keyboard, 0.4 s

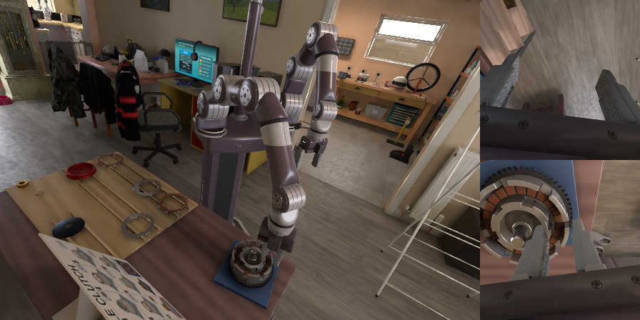R 174 558 406, 2 100 -4, 92 -4 -39, 30. L 325 427 738, 0 100 0, 89 0 46, 94. Base. Camera 665, 8 51 86, 99 -15 0

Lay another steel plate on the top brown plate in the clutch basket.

R> a43 r20 w32
